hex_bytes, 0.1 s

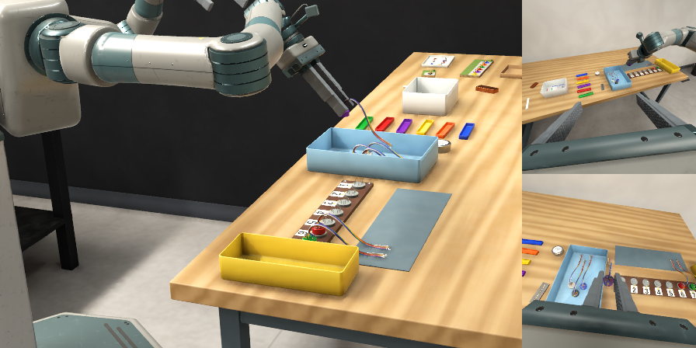R 148 531 1778, 61 74 -30, -43 0 -90, 24. L -109 371 2210, 64 54 -55, -60 -11 -79, 128. Camera 1492, -2 35 93, 100 5 0

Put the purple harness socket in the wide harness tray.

779791865800800800FFE800800800800800800000
